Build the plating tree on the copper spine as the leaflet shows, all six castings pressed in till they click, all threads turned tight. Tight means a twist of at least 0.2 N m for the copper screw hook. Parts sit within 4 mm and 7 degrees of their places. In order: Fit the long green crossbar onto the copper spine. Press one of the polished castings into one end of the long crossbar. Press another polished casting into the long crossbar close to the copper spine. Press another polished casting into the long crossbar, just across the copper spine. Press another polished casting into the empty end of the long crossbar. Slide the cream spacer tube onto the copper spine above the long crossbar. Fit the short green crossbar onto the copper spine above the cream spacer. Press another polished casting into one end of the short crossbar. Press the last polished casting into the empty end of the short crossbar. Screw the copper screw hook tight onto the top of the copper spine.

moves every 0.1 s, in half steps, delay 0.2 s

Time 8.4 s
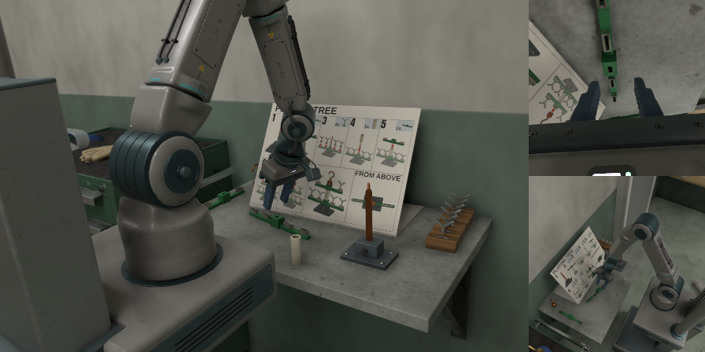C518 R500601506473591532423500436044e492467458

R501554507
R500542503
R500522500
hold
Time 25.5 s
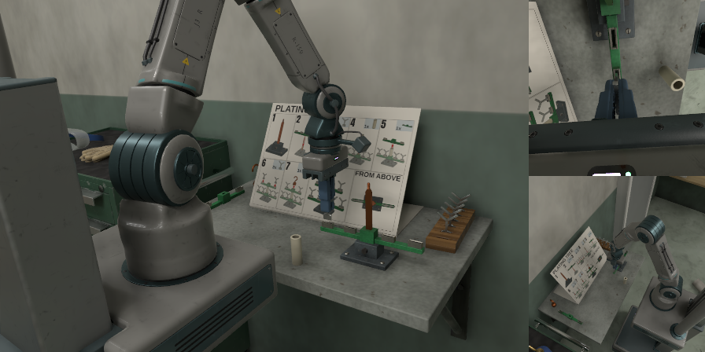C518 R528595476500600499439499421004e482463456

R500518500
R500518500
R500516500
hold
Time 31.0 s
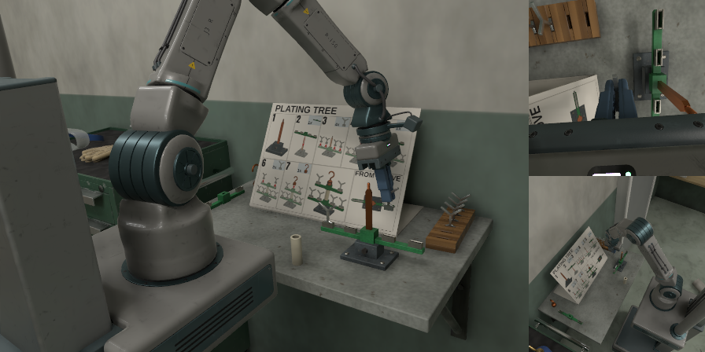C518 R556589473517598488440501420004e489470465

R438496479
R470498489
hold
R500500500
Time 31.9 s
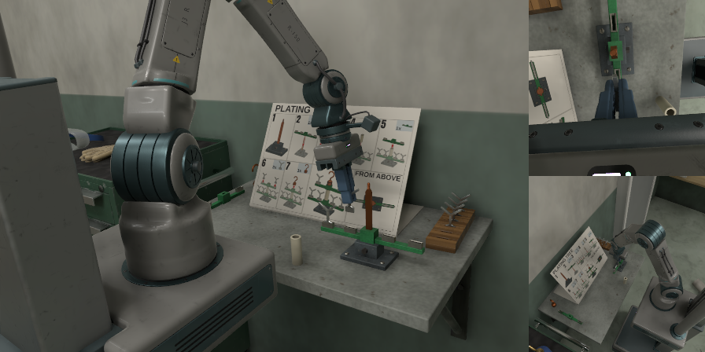C518 R539587468517598487439500421004e475462459

R502538499
R500536500
R500528500
R500522500
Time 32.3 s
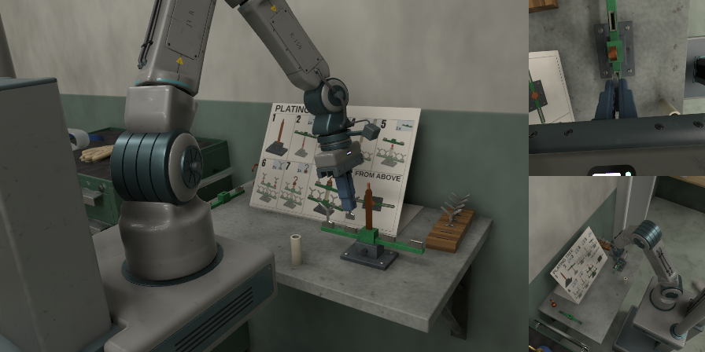C518 R539592468516598487439500421004e478464462

R500518500
R500520500
R500518500
R500514500
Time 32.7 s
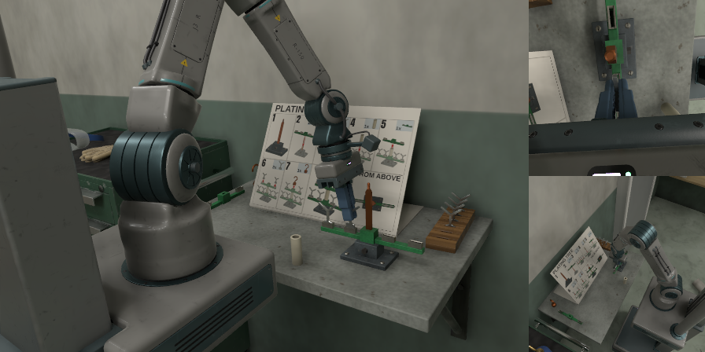C518 R539597468517598487439500421004e481467465

R500514500
hold
R500514500501502502500
hold
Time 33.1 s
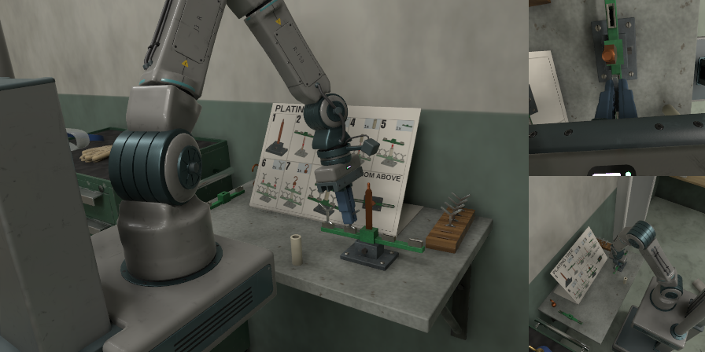C518 R539598468517598487439500421004e481468466

hold
R500508500
R500500500500500503512
R500498500
R500492500
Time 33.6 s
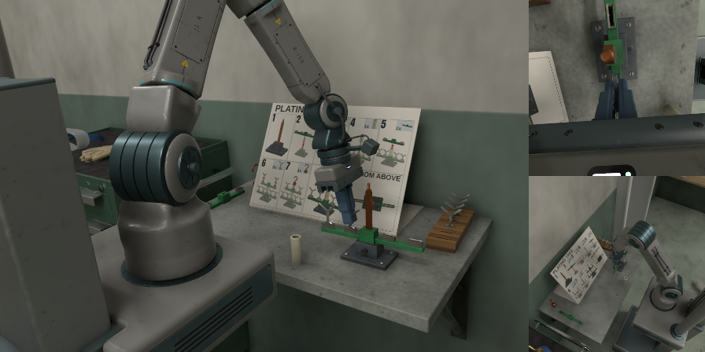C518 R539598468517598487438501421004e481468465

R500476500
R501460502
R507450505
R516452510500500500504
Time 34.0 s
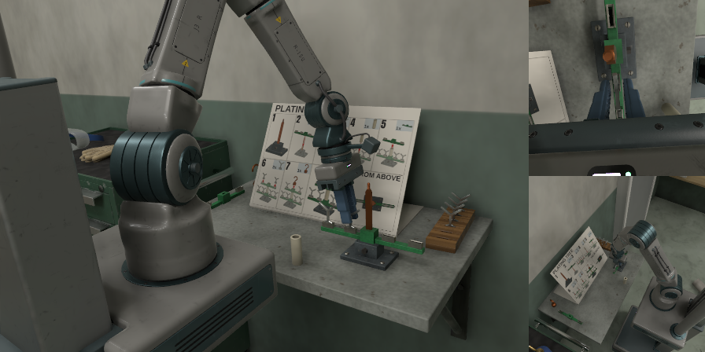C518 R539596468516598487438500421016e480467464

R548470523501500502500
R582488533503498503500
R612508534506498508500
R627520530509496511500
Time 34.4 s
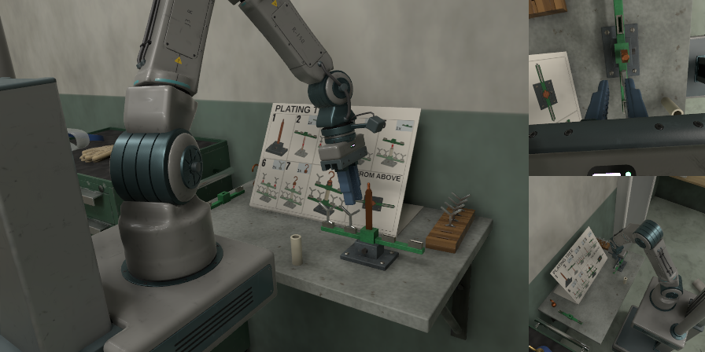C518 R543587470516598488438500421020e478464461

R634526521512496514500
R633530516512496514500
R629530515512496514500
R620528512510496512500
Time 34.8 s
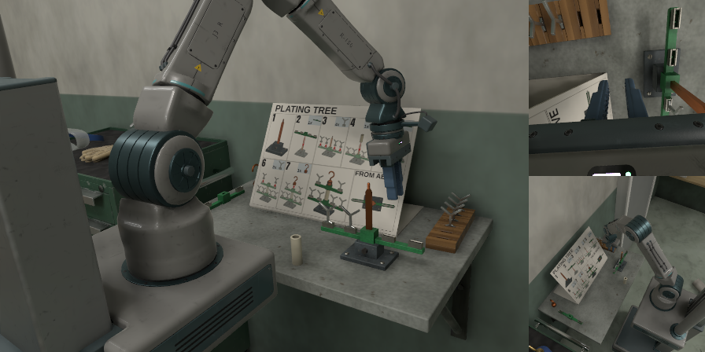C518 R568590477509599493440500420020e498474464

R593522508506498508500
R560514507505498503500
R528506505
R510502502
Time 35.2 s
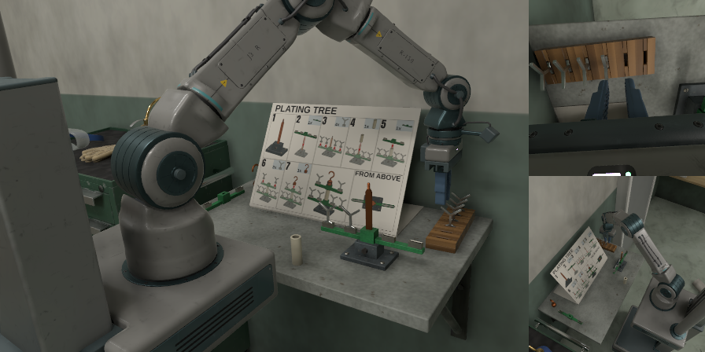C518 R592595479500600499442499418020e519490462

hold
hold
R498512501
R498524501497498500500
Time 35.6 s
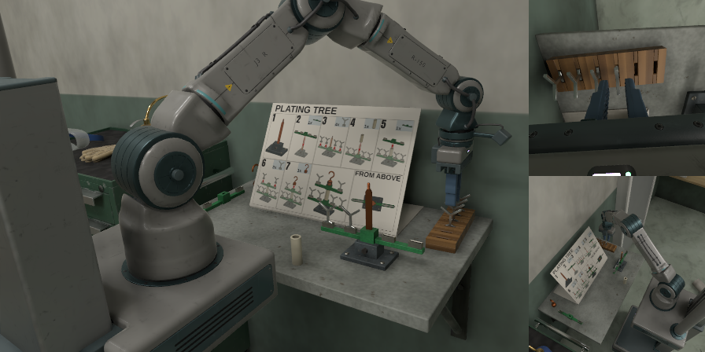C518 R596596480500600501443501418020e522493462

R498538501
R500544500500500500500
R499540498
R500530497
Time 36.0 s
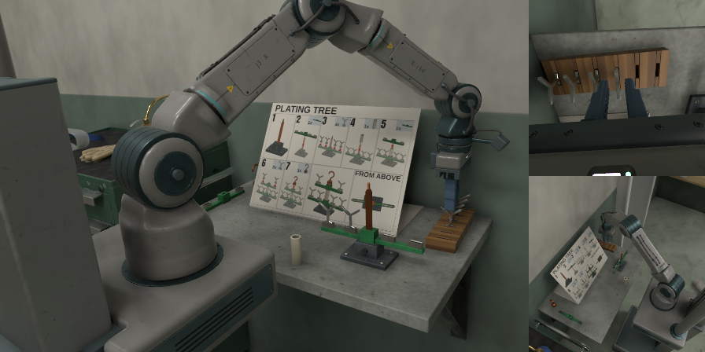C518 R595602480500600499443500418020e524497463

R500516500
hold
hold
R500498500500500500480
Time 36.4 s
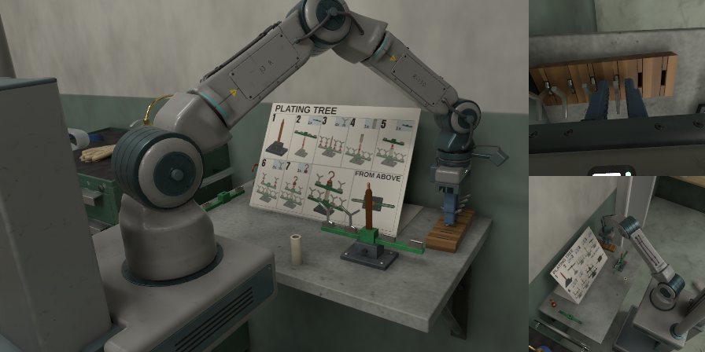C518 R596607480500600500443500418020e525499463

hold
R500500500
hold
hold
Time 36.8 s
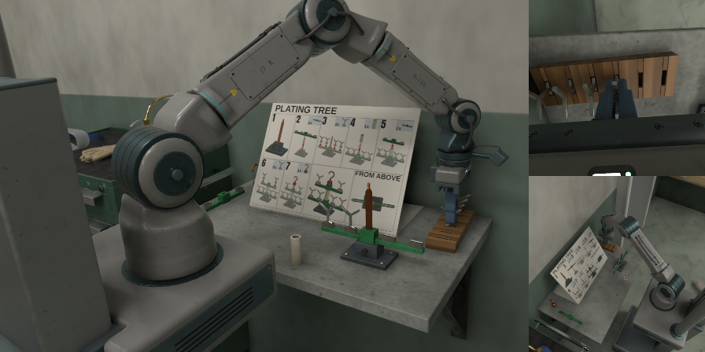C518 R596607480500600500443500418004e525499463

hold
R500486500
R496470498
R480458488
R459456472
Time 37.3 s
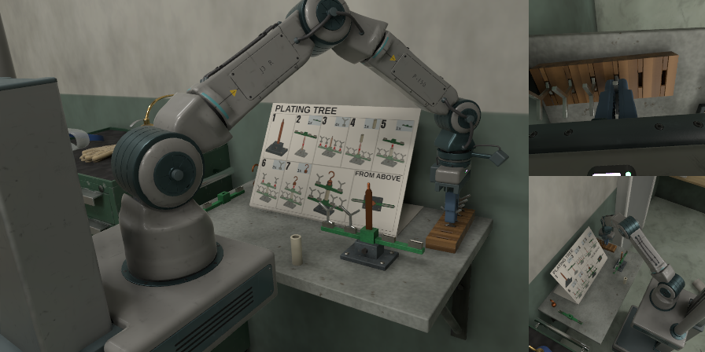C518 R596606480500600500443500418004e525499463

R432456455500502500500
R409460441500504500500
R395464437498506501500
R392466436498506501500
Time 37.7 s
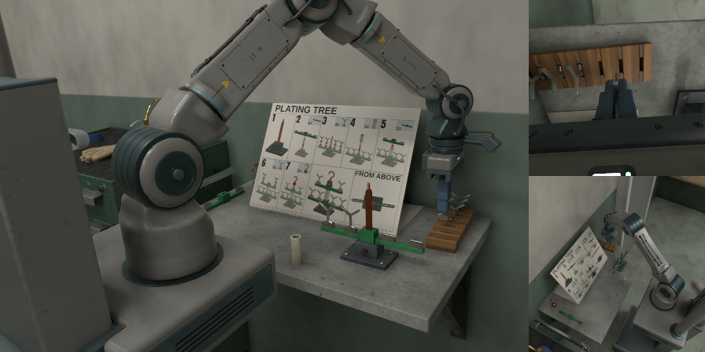C518 R588597475500600500443500418004e518487460

R398468440
R405468446500504500500
R428474461
R453484474
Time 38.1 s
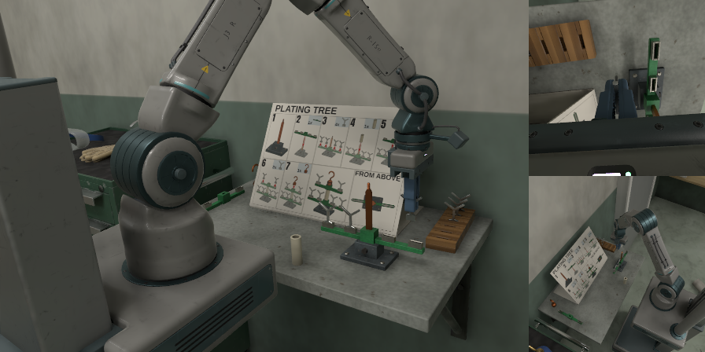C518 R566590461501600500440500420004e503471452

R478494487
hold
hold
hold
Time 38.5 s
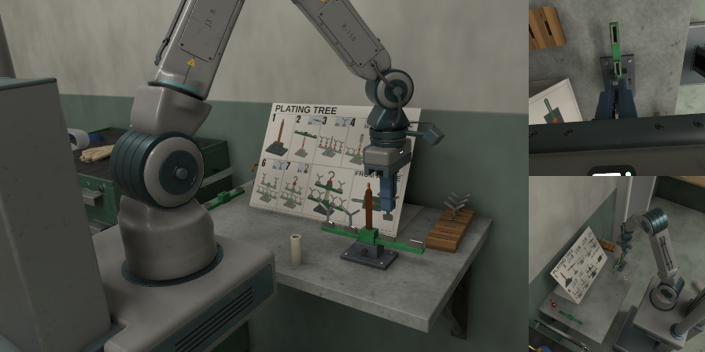C518 R555587455501600500439500421004e495464447

hold
R500514500
R502528499
R502536499
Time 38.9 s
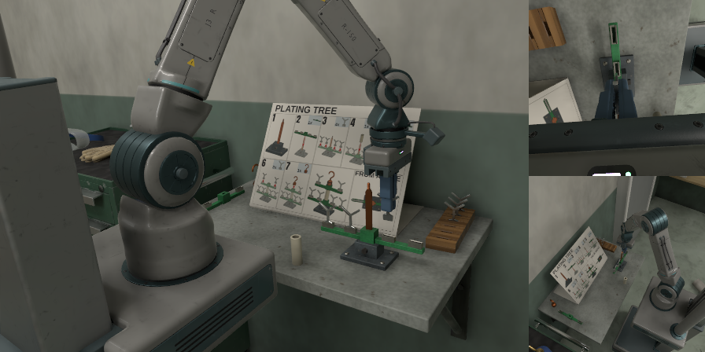C518 R555587455501600500439500421004e495464447

R502536499
R499528498
R499522498
R500518500
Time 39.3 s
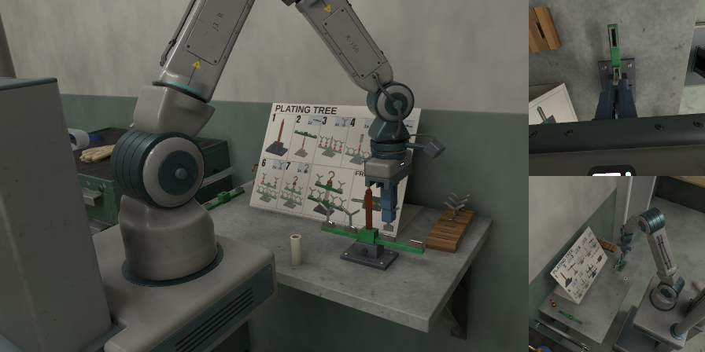C518 R556594455500600500439500421004e500468449

R500518500
R501516502
R500516500
hold
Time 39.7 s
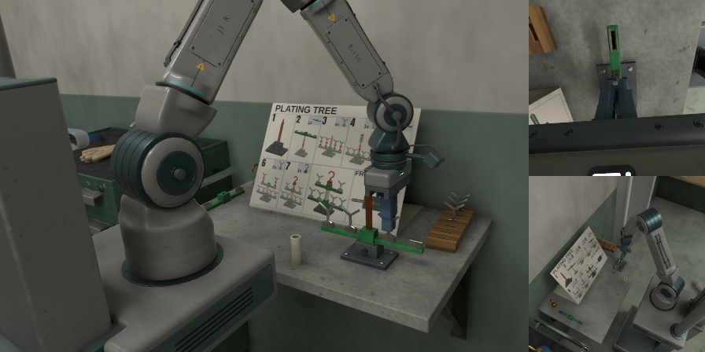C518 R556598455500600500439500421004e502469450

hold
R498506501
R498500501498500501512
R500498500
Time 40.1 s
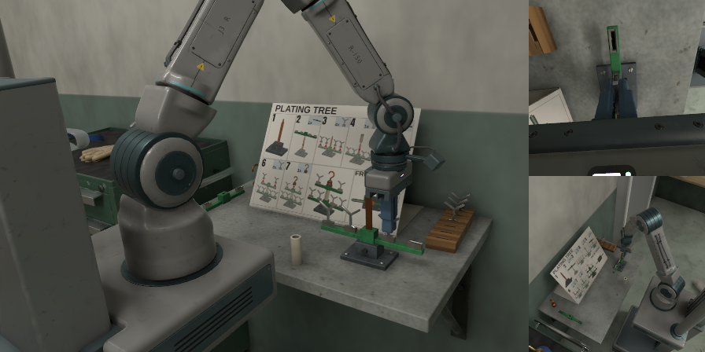C518 R556598455501600500439501421004e503469450

R501492502
R500476500
R500460500
R504448502
